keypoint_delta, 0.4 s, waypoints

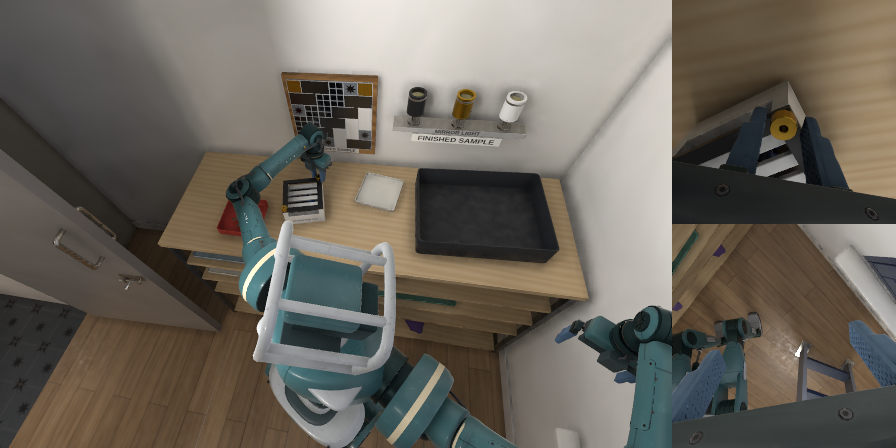R 484 772 144, 0 100 0, 75 0 -67, 110. L -135 952 844, -1 100 0, 81 1 -58, 31. Base. Camera 1055, -6 84 55, 100 7 0

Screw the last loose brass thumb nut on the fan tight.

R500500500 L499499501512500513489500486 B500500500
